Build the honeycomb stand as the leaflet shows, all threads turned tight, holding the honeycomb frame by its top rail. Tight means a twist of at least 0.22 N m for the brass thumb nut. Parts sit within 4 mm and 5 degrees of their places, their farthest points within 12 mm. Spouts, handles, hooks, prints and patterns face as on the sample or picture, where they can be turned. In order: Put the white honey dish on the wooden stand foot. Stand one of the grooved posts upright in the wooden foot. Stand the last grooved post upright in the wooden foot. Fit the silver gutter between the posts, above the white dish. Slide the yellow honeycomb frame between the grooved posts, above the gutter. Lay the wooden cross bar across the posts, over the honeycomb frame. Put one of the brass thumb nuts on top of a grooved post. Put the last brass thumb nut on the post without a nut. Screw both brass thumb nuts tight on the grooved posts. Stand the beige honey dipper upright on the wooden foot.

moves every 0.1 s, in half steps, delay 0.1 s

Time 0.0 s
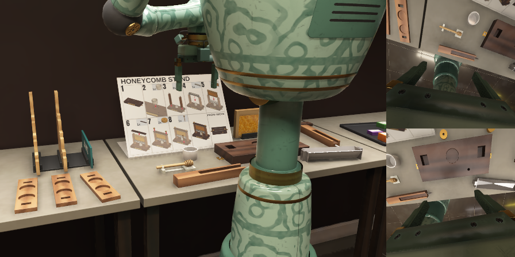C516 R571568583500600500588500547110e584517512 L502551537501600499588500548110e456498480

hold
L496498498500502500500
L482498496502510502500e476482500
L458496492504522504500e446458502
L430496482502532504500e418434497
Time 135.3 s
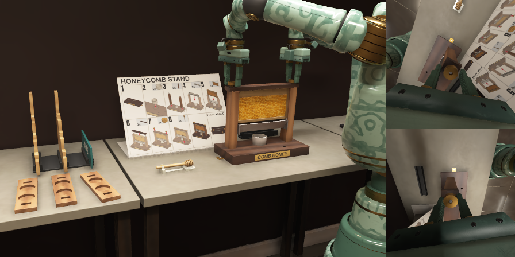C516 R595558623500600500557500418030e654520661 L535558597500600500430500571041e542487526

hold
L502498498500500500500
hold
L502498498500500500490
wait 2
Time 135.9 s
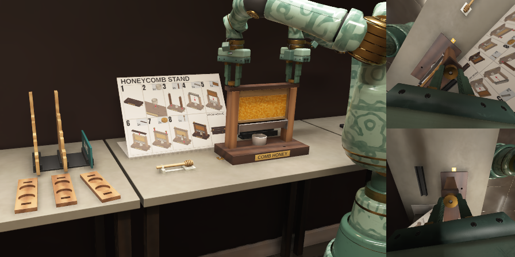C516 R595558623500600500557500418030e654520661 L535558597500600500422500563031e543486526

L500500500500544500500
L500500500500588500500
L500500498500606500500
L502500498500602500500
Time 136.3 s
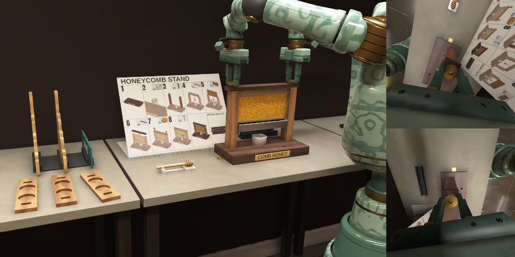C516 R595558623500600500557500418030e654520661 L535558597500600500463500593031e541491526

L502500500500578500500
L500498500500552500500
L500498498500538500500
L502498498500536500500
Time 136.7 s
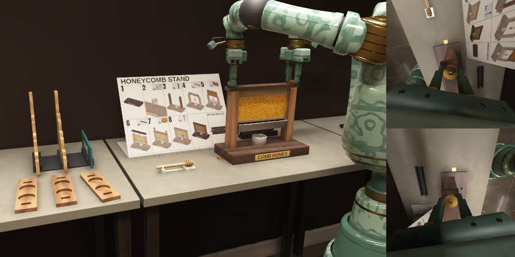C516 R595558623500600500557500418030e654520661 L535558597501600500507500600031e540495525

L502498500500536500500
L502498500500534500500
L502498500500534500500
L502498498500536500500
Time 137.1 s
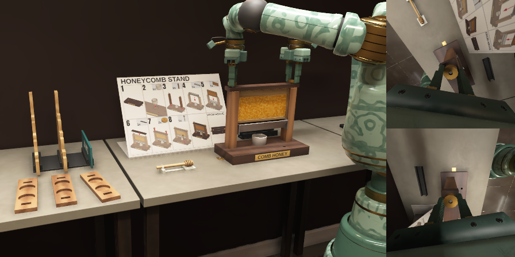C516 R595558623500600500557500418030e654520661 L535558597500600500533500594031e539497525

L500498498500536500500
L500498500500534498500
L502498500500534500500
L502498498500540500500
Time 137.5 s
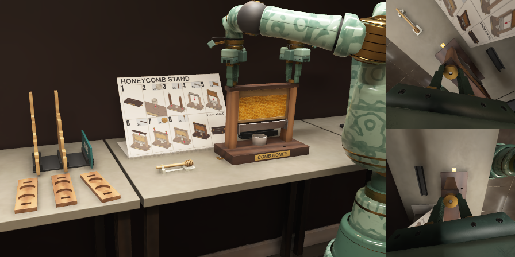C516 R595558623500600500557499418030e654520661 L535558597501600500556500583031e539499525

L502498498500564500500
L500498500500586498500
L502498500500576500500
L502498498500552500500
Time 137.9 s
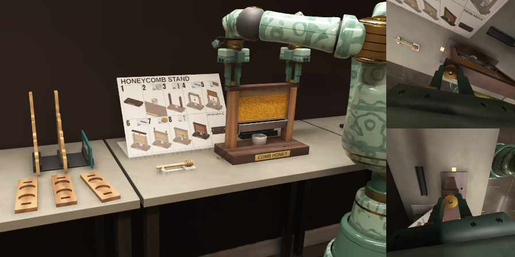C516 R595558623500600500557499418030e654520661 L535558597501600500590499544031e538503524

L502498498500538500500
L502498500500534500500
L502498500500534500500
L502498498500540500500
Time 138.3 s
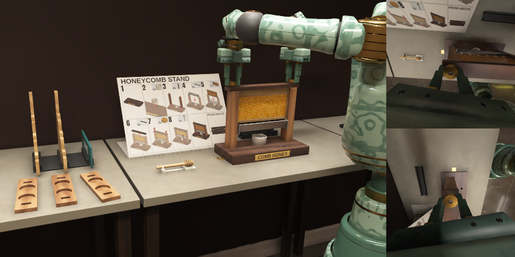C516 R595558623500600500557500418030e654520661 L535558597501600500598499518031e538505524

L502500498500564500500
L502500500500590500500
L502500500500604500500
L502500500500602500500
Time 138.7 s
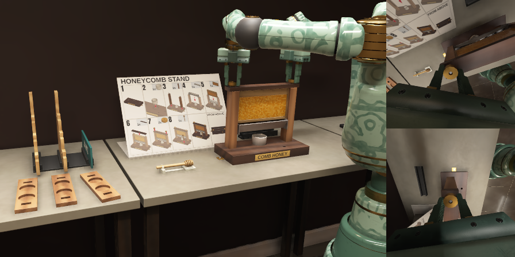C516 R595558623500600500557500418030e654520661 L535558597501600500591499459031e538510525

L502500498500578500500
L502500498500552500500
L500500498500538500500
L500500500500536500500
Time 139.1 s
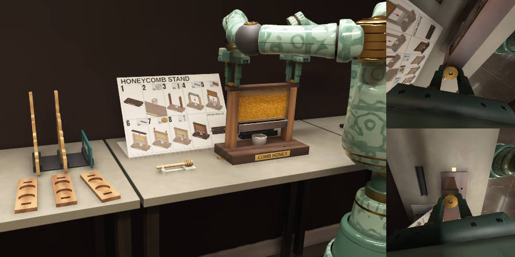C516 R595558623500600500557500418030e654520661 L535558597501600500564499423031e538513525

L502500500500534500500
L502498500500540500500
L502498500500564500500
L502500498500590500500
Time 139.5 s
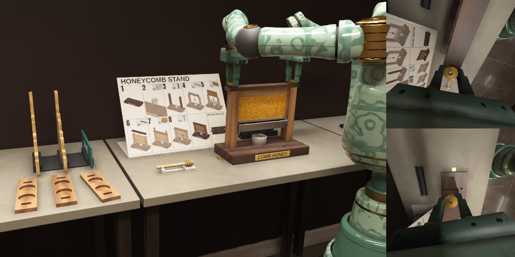C516 R595558623500600500557499418030e654520661 L535558597501600500534499406031e538515526

L502500498500604500500
L502500500500602500500
L500500500500578500500
L500498498500552500500
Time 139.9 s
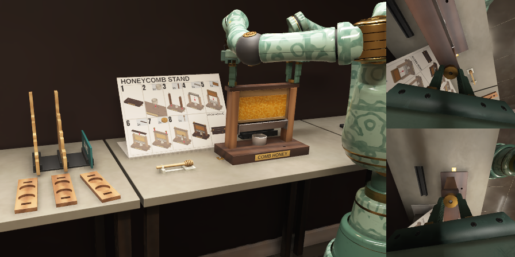C516 R595558623500600500557500418030e654520661 L535558597501600500466500406031e539520527

L502498498500538500500
L502498498500536500500
L502498498500534500500
L502498500500540500500
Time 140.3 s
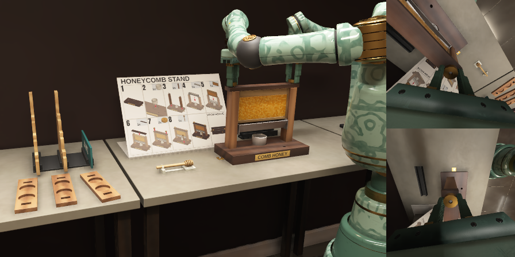C516 R595558623500600500557500418030e654520661 L535558597501600500442500419031e540522527

L502500500500564500500
L502500500500586500500
L502500498500574500500e504510504
L500500498500552500500
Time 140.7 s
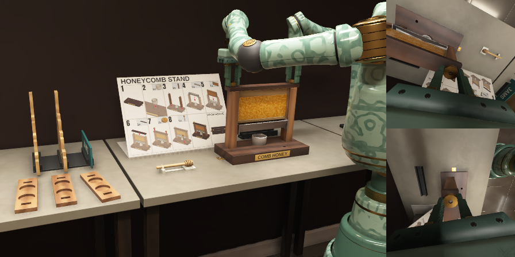C516 R595558623500600500557500418030e654520661 L535558597501600500409501458031e541525528

L500500498500538500500
L502500498500534500500e500500500
L502500498500534500500
L500500498500540500500e498498500
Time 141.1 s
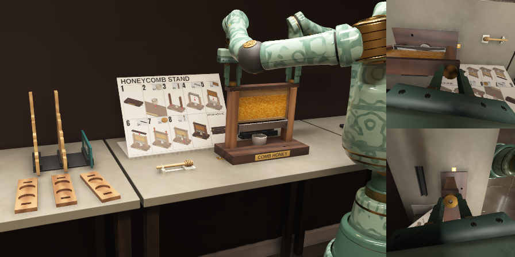C516 R595558623500600500557500418030e654520661 L535558597501600500401501484031e541525528

L500500500500566500500e498496500
L500500500500584500512
L502500498500560500500
L502498498500524500500
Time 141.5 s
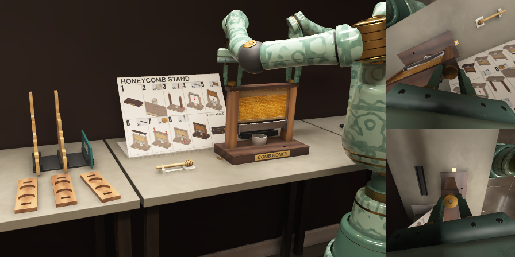C516 R595558623500600500557500418030e654520661 L535559597501600500405501531043e541526528

hold
hold
hold
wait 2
L502500500500456500500
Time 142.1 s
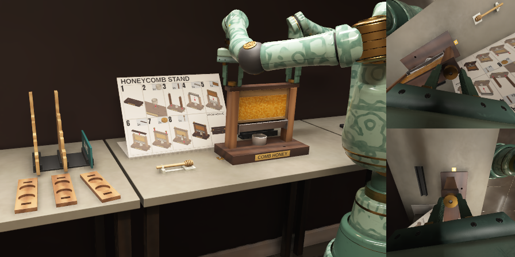C516 R595558623500600500557500418030e654520661 L535558597501600500406501533043e542526528

L502500500500410500500
L500498498500390500500
L500498498500390500500
L500498500500390500500
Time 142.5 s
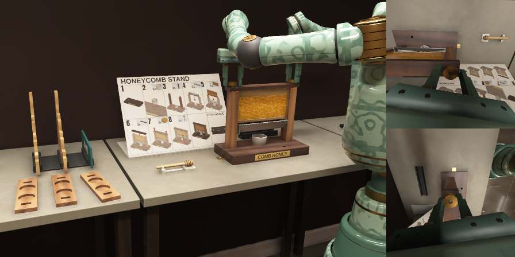C516 R595558623500600500557500418030e654520661 L535559597501600500407501462043e539520527

L500498500500390500500
L500498498500390500500
L502498498500390500500
L502498500500390500500
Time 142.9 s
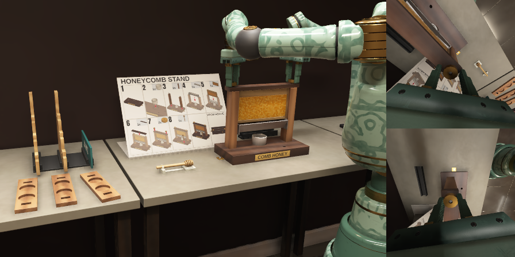C516 R595558623500600500557500418030e654520661 L535558597501600500464500407043e538514525

L502498500500390500500
L500498498500390500500
L502498498500390500500
L502498498500390500500
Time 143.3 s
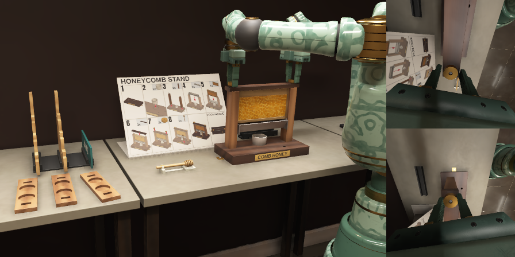C516 R595558623500600500557500418030e654520661 L535558597501600500534499406043e538509525

L502498500500390500500
L500498500500392500500
L502498500500392500500
L502498498500390500500
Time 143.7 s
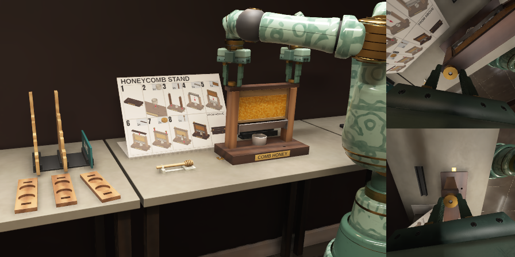C516 R595558623500600500557500418030e654520661 L535558597501600500595499469043e538502524

L502500498500390500500
L500500498500390500500
L500498500500390500500
L502498500500390498500
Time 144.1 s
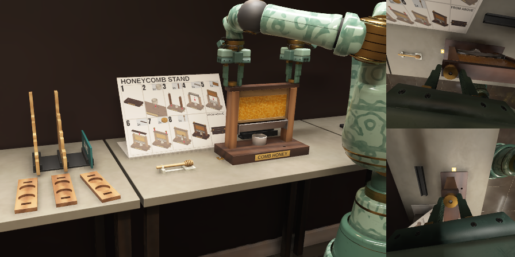C516 R595558623500600500557500418030e654520661 L535559597501600500592500539043e539497525

L502498500500390498500
L500498498500390500500
L500498498500390500500
L502498498500390500500
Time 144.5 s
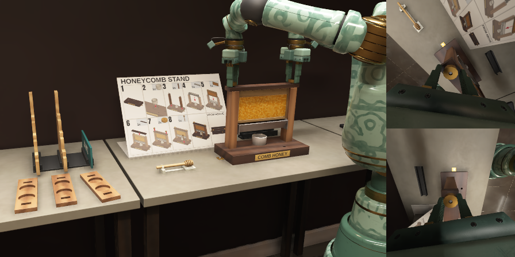C516 R595558623500600500557500418030e654520661 L535558597501600500525500597043e541490526

L502498500500390500500
L502498500500392500500e510480506
L500498500500390500500
L500500498500390500500
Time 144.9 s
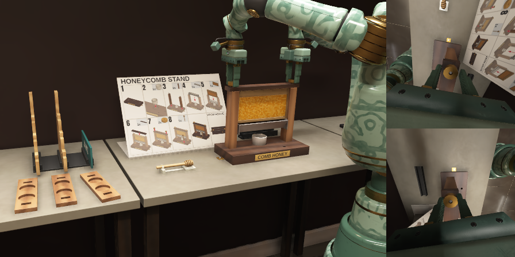C516 R595558623500600500557500418030e654520661 L534559597501600500447500585043e544485527

L502498500500398500481
L502498500500434500500
hold
L500498498500496500500
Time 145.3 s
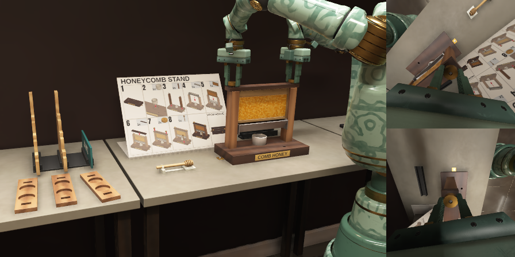C516 R595558623500600500557500418030e654520661 L535559597501600500413501549031e546481529

L500498498500500500491
hold
L502498500
hold
hold
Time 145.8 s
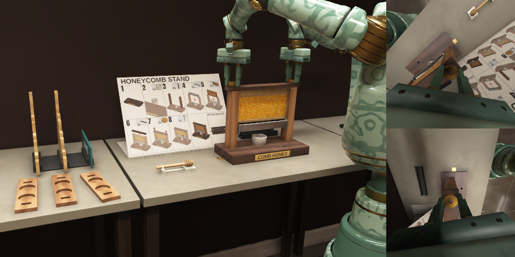C516 R595558623500600500557500418030e654520661 L535559597501600500413501549031e546481529

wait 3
L502498500500546500500
L504498500500590500500
L502498498500608500500
L502498498500610500500e486524490
